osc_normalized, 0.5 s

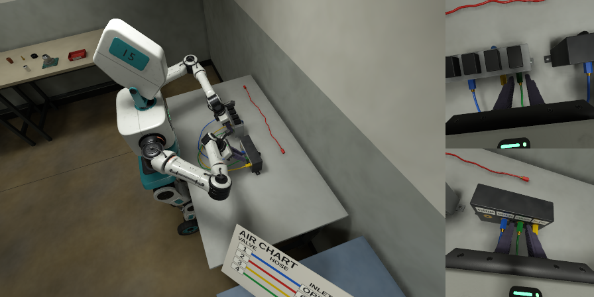R 458 -200 75, 63 -10 -77, 0 -99 13, 30. L 466 29 75, 27 -1 -96, -1 -100 1, 29. Base. Camera 221 -841 1102, 12 58 -81, 94 -32 -9

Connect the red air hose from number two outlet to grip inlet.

[-0.117, 0.020, 0.179, 0.000, 0.000, 0.000, 0.52, -0.058, 0.003, 0.217, 0.000, 0.000, 0.000, 0.54, 0.000, 0.000, 0.000]
